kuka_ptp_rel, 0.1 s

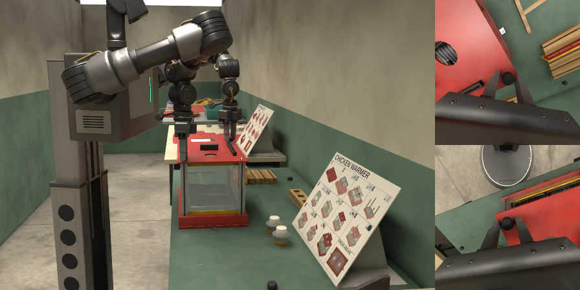R joints 113 -9 -103 135 -63 5 -139, 280 -8 259, 0 0 -100, -18 98 0, 34. L joints 123 55 -129 136 -69 5 139, 378 357 260, 1 0 -100, 45 90 0, 34. Torso joints 766. Base. Camera 657 -1300 566, -19 96 -20, 98 20 0

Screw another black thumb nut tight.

R: PTP_REL {A1 -0.18, A2 0.08, A3 0.20, A4 0.11, A5 -0.25, A6 -0.04, A7 -6.56}
L: PTP_REL {A1 -0.14, A2 -0.06, A3 0.33, A4 0.08, A5 -0.24, A6 0.05, A7 6.55}
